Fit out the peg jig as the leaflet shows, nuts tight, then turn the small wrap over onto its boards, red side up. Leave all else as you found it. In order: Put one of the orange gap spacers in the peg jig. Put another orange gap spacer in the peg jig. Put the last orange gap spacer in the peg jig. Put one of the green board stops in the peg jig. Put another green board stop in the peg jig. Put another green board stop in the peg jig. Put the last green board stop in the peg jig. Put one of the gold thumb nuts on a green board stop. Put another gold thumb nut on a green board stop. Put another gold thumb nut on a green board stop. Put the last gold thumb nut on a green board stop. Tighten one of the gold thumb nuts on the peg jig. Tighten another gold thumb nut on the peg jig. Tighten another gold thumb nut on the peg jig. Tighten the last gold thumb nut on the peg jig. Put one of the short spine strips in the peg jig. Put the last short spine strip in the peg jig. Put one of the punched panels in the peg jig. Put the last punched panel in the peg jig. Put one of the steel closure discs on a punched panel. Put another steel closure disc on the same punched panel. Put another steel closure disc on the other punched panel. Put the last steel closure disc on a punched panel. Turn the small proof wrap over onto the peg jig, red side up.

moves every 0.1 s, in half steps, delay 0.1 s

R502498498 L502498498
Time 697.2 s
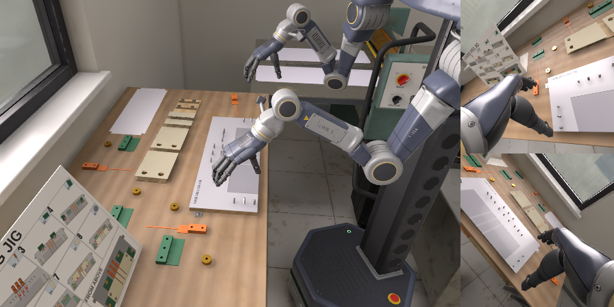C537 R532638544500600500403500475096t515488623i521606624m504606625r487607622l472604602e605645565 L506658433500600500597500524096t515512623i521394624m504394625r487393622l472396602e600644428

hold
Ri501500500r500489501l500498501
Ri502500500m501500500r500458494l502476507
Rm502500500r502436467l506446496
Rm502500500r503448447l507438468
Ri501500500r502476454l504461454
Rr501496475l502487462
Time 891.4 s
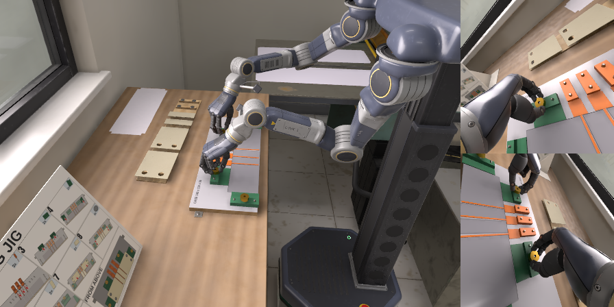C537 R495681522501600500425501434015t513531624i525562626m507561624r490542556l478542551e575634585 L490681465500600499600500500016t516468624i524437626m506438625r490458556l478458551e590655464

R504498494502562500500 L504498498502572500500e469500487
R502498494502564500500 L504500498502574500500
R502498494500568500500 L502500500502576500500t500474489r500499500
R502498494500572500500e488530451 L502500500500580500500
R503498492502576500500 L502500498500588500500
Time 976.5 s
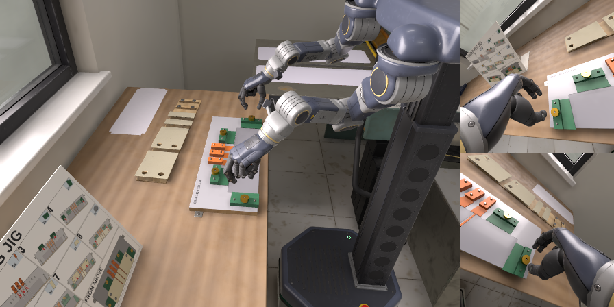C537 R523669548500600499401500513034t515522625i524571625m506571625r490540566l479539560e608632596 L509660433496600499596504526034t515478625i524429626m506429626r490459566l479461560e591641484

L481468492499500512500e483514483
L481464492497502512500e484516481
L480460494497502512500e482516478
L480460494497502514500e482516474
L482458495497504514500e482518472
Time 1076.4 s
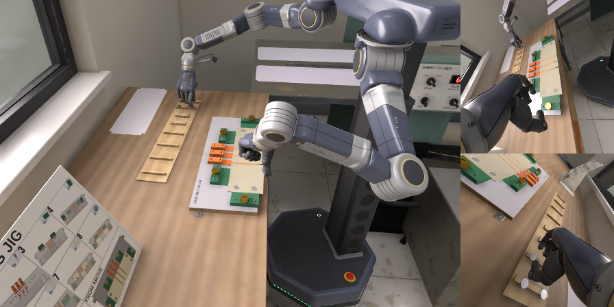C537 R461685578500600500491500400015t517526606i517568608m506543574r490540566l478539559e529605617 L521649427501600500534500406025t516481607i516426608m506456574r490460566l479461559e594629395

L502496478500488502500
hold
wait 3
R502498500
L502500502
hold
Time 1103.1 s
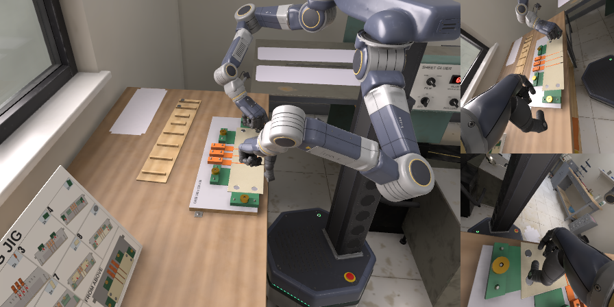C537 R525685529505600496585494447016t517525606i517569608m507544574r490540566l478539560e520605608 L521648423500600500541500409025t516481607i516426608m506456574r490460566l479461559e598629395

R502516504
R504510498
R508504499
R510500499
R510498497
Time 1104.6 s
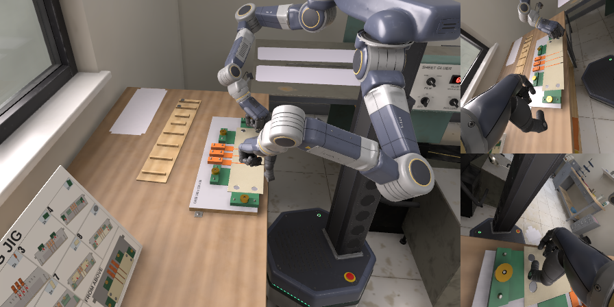C537 R528685529502600498585497448016t517525606i517569608m507544574r490540566l478539560e521605608 L521648423500600500541500409025t516481607i516426608m506456574r490460566l479461559e598629395

R493478467
R495488467
R498494480
R500498494500500500500
hold
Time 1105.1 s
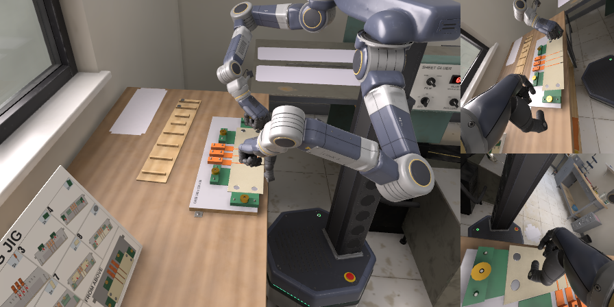C537 R526681522500600500585500447016t517525606i517569608m507544574r490540566l478539560e516602603 L521648423500600500541500409025t516481607i516426608m506456574r490460566l479461559e598629395

hold
R498508520498494496500
R495518538495488492500
R495524538495488492500e513514513
R498526530497490494500
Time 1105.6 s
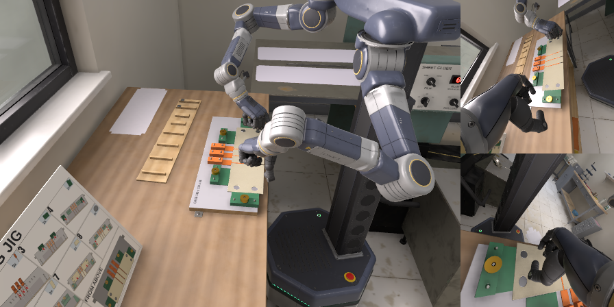C537 R526683527504600497588495452016t517525606i517569608m507544574r490540566l478539560e518605605 L521648423500600500541500409025t516481607i516426608m506456574r490460566l479461559e598629395

R501522518
R502516504500498500500
R504510498
R508506499
R510502499
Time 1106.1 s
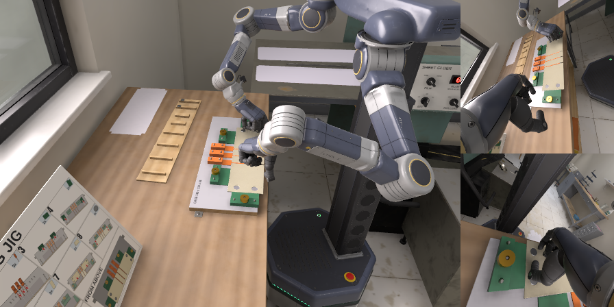C537 R526688529506600497589493456016t517525606i517569608m507544574r490540566l478539560e519607605 L521648423500600500541500409025t516481607i516426608m506456574r490460566l479461559e598629395

R510500499
R510498499
R510498499
R512500499
R512500499
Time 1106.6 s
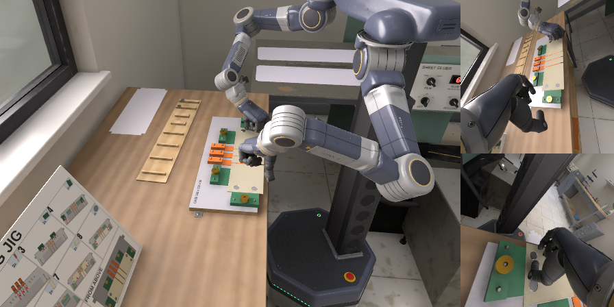C537 R528688529506600497589493456016t517525606i517569608m507544574r490540566l478539560e519608605 L521648423500600500541500409025t516481607i516426608m506456574r490460566l479461559e598629395

R506496500
R502494502
R500484504502500504500
R496474506503500506500
R495470494503500508500e487470493
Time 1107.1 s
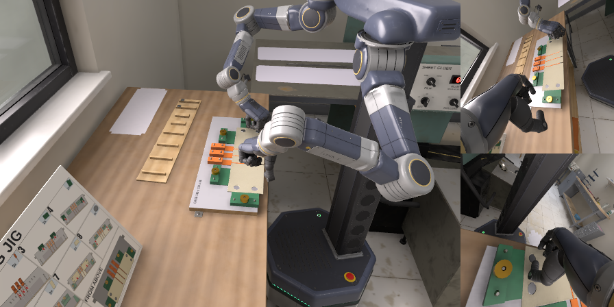C537 R529686529504600498590495456016t517525606i517569608m507544574r490540566l478539560e519607606 L521648423500600500541500409025t516481607i516426608m506456574r490460566l479461559e598629395

R496472478503500508500
R497480468
R497488468
R500494480
R500498494
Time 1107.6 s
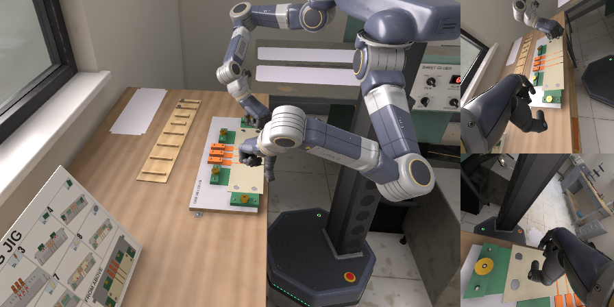C537 R527680522500600500590500456016t517525606i517569608m507544574r490540566l478539560e514602601 L521648423500600500541500409025t516481607i516426608m506456574r490460566l479461559e598629395

hold
R502500502500500500500
hold
hold
R499508518498498496500
R495518536497496494500
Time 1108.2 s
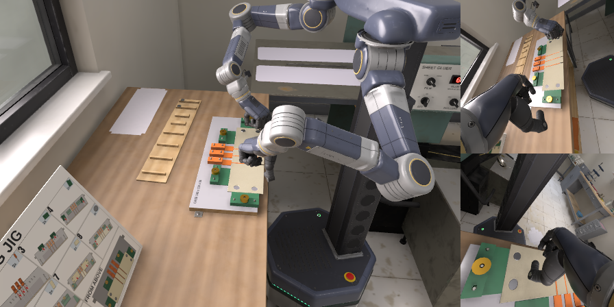C537 R527681522500600500590500456016t517525606i517569608m507544574r490540566l478539560e514603601 L521648423500600500541500409025t516481607i516426608m506456574r490460566l479461559e598629395

R493526540495498492500e518514522
R495528532497498492500
R499524518
R502518506
R506512500
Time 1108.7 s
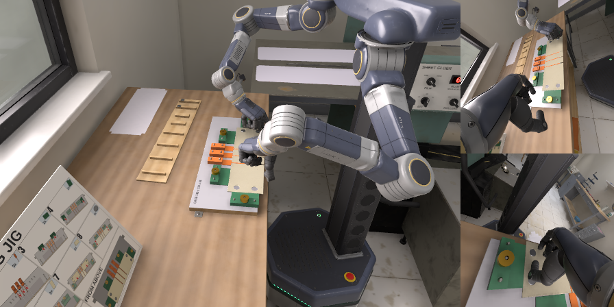C537 R526687530506600497590493458016t517525606i517569608m507544574r490540566l478539560e518607605 L521648423500600500541500409025t516481607i516426608m506456574r490460566l479461559e598629395

R508506499
R508502499
R510500499
R512500499
R512500499
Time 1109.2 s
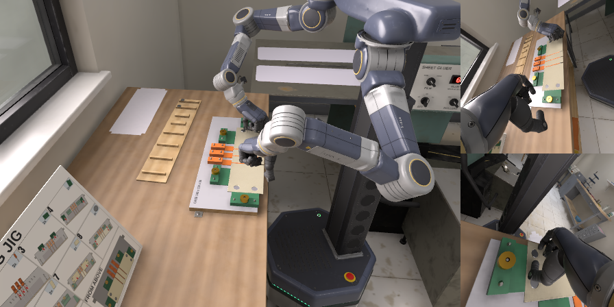C537 R527689530506600497591493458016t517525606i517569608m507544574r490540566l478539560e518608605 L521648423500600500541500409025t516481607i516426608m506456574r490460566l479461559e598629395

R510500499t500500501
R510500499
R508498501
R506494502
R500486504500500504500
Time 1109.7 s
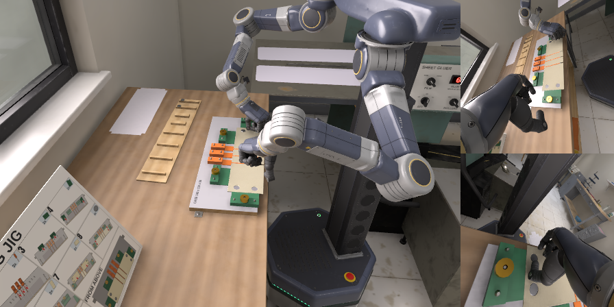C537 R529689529506600497590493458016t517525607i517569608m507544574r490540566l478539560e519608605 L521648423500600500541500409025t516481607i516426608m506456574r490460566l479461559e598629395

R496476506501500508500
R495470494503500508500e487470493
R496470476503500506500
R497478466504500504500
R497488468
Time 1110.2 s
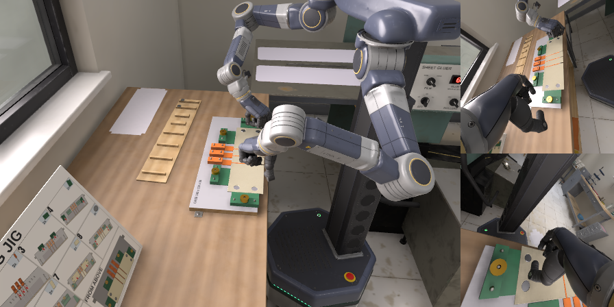C537 R528682527501600499591499458016t517525607i517569608m507544574r490540566l478539560e516603604 L521648423500600500541500409025t516481607i516426608m506456574r490460566l479461559e598629395

R499496482
R502498494
hold
hold
hold
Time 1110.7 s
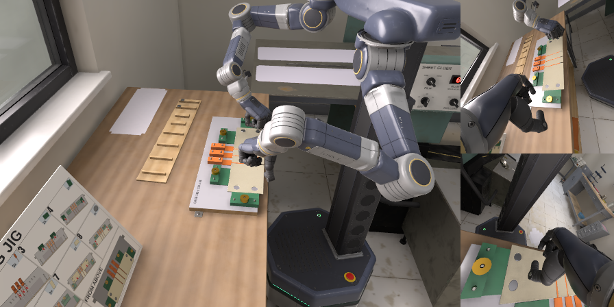C537 R528681522500600500591500458016t517525607i517569608m507544574r490540566l478539560e514603600 L521648423500600500541500409025t516481607i516426608m506456574r490460566l479461559e598629395

R500478502
R498458504500502500500e499472510
R481450516500510500500
R459450533500522500500
R436468549498534500500
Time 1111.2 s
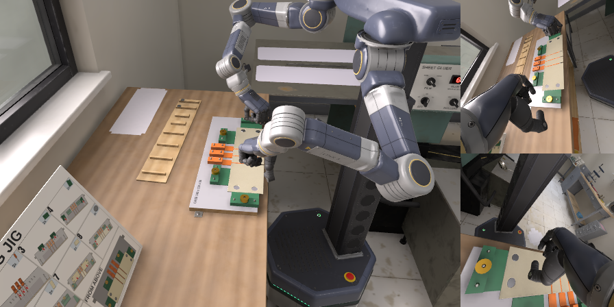C537 R525673524500600500589500455016t517525607i517569608m507544574r490540566l478539560e515598603 L521648423500600500541500409025t516481607i516426608m506456574r490460566l479461559e598629395

R421490560500544500500e542488552
R415500563500546500500e539490543
R413502563500546500500
R413500563500546500500
R415500563500546500500e524504520
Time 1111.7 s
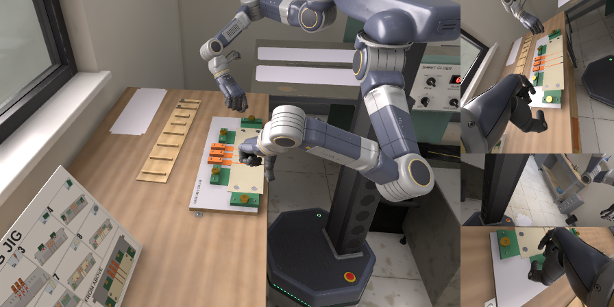C537 R504669539500600500565500424016t517525607i517569608m507544574r490540566l478539560e526595617 L521648423500600500541500409025t516481607i516426608m506456574r490460566l479461559e597629395

R415500563500546502500e517500513
R415500563502546502500e511502509
R415500561500546500500e508506505
R413498561500546500500e502502500
R413498561502546502500e496506496
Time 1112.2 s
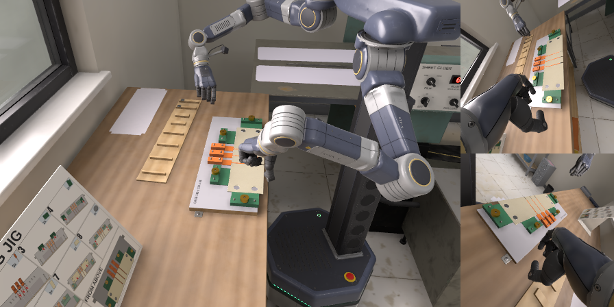C537 R479669557500600499525499403016t517525607i517569608m507544574r490540566l478539560e531596620 L521648423500600500541500409025t516481607i516426608m506456574r490460566l479461559e598629395

R415500563502546502500e489508491
R415500563500546500500e487506487
R417504559500546502500e477508482
R427524552502540502500e474520476
R442544541502532502500e474530472
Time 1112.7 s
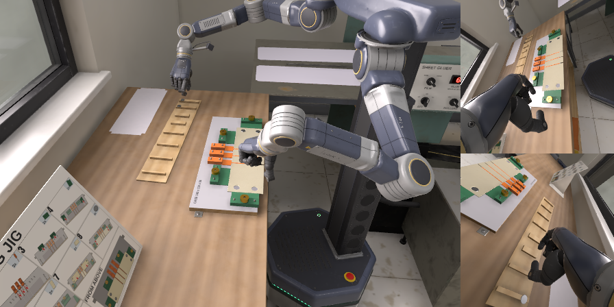C537 R454670574500600499480499402016t517525607i517569608m507544574r490540566l478539560e528598618 L521648423500600500541500409025t516481607i516426608m506456574r490460566l479461559e598629395

R468554523500518502500e482534474
R491552507
R502536498
R504518498
R504512500
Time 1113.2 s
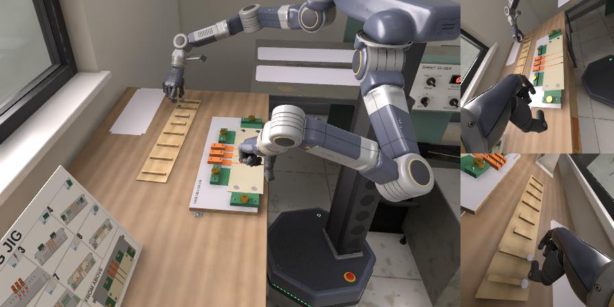C537 R446682580500600499465499406016t517525607i517569608m507544574r490540566l478539560e524606612 L521648423500600500541500409025t516481607i516426608m506456574r490460566l479461559e598629395

R502510500
R500506498
R502502498
hold
hold
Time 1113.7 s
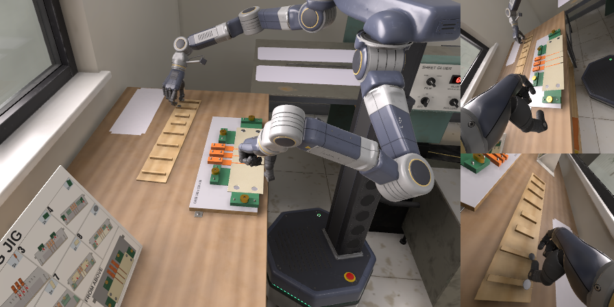C537 R446685580499600500465499406016t517525607i517569608m507544574r490540566l478539560e524608611 L521648423500600500541500409025t516481607i516426608m506456574r490460566l479461559e598629395

hold
R502498500
R502500500
R504504498
R506510497502500498500
R506514498
R504514500
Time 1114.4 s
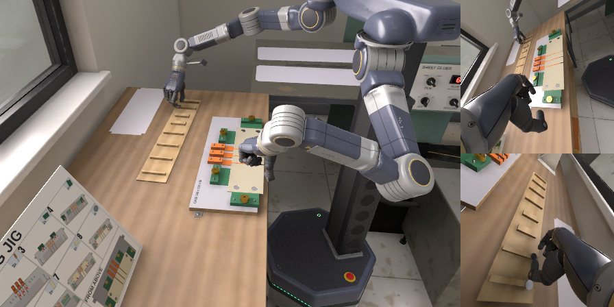C537 R446687580500600501465501406016t517525607i517569608m507544574r490540566l478539560e524608611 L521648423500600500541500409025t516481607i516426608m506456574r490460566l479461559e598629395

R502514500
R502512500
R502506500
hold
hold
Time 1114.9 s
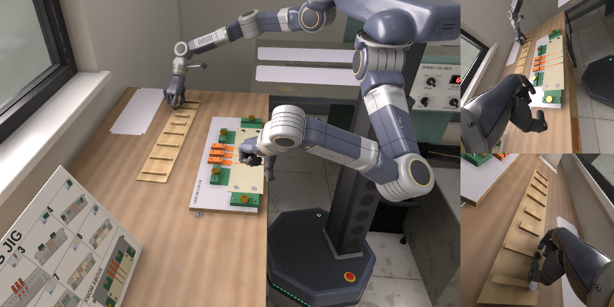C537 R446690580500600501465501406016t517525607i517569608m507544574r490540566l478539560e523610609 L521648423500600500541500409025t516481607i516426608m506456574r490460566l479461559e598629395

Rt500504500i500495500
Rt501505500i501495500
Rt500505500i501495500
Ri501494500
hold
Rt500501500i500495500
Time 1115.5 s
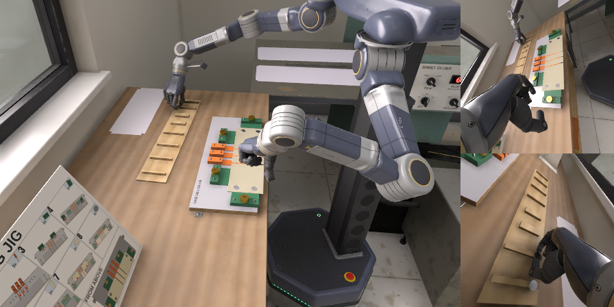C537 R446690580500600501465501406007t517531607i518561608m507544574r490540566l478539560e523610609 L521648423500600500541500409025t516481607i516426608m506456574r490460566l479461559e598629395

Rt500498499i500499499
Rt500501498i500497498m500500499r500500499l500500499
Rt501502498i501497498m500500497r500500497l501500497
R502492500t501504499i501496499
R502486500i501496499m500500497r500500497
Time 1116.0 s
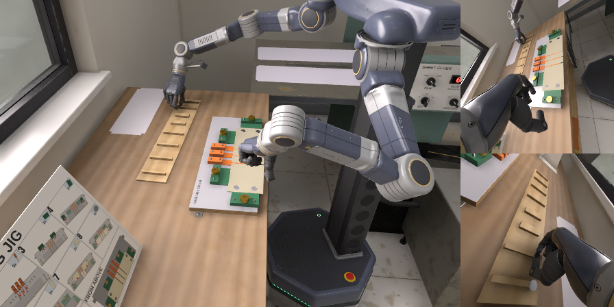C537 R446690580500600501465501406005t518531606i518559607m507544572r490540564l479539558e523610609 L521648423500600500541500409025t516481607i516426608m506456574r490460566l479461559e598629395

R502482500t500503499m500500497r500500497l500500498
R502478498t500503498i501495497m500500497l500500498
R502472498t500504498i501494497m500500497r500501497l500500498e500480506
R502470500m500500497l501501498e500478506
R502482500
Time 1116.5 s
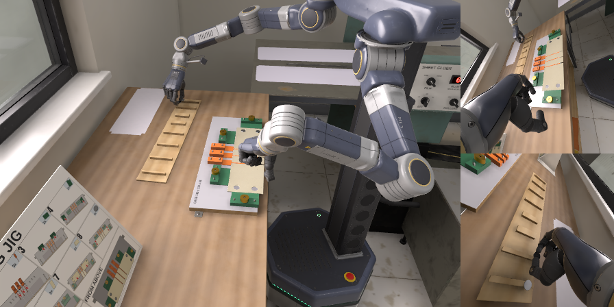C537 R446683580500600501465501406004t518532607i519559608m507544567r490540560l479539555e524606612 L521648423500600500541500409025t516481607i516426608m506456574r490460566l479461559e598629395

R502494500t500504497m500500497r500501498l501501498
hold
R502498500
Rm500501498r500501498l500501498
hold
hold
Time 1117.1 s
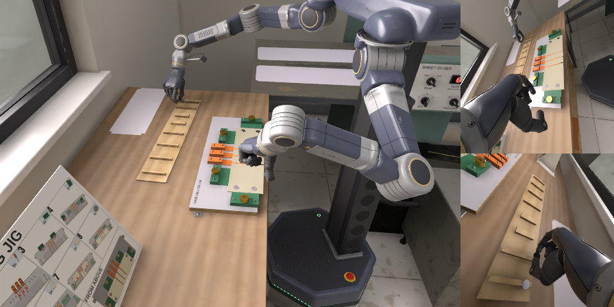C537 R446683580500600501465501406004t518532607i519559608m507544564r490541558l479541552e524606612 L521648423500600500541500409025t516481607i516426608m506456574r490460566l479461559e598629395

R504498498i501493496r499501499l500501499
hold
R502498500
hold
Rt499503497i500495497
